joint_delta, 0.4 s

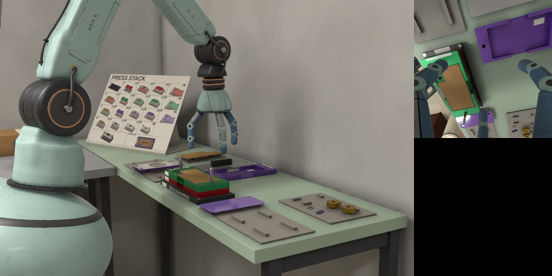R joints 12 12 114 2 43 54, 404 -88 110, 2 -2 -100, 40 -92 2, 124, tips 0 -70 147, 61 35 146, -60 35 146. Torso joints 206. Base. Camera -693 -953 374, 76 62 -17, 63 -78 -2

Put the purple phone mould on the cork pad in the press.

R494549416504539752501t500499500i500500500m500500500 B500500500
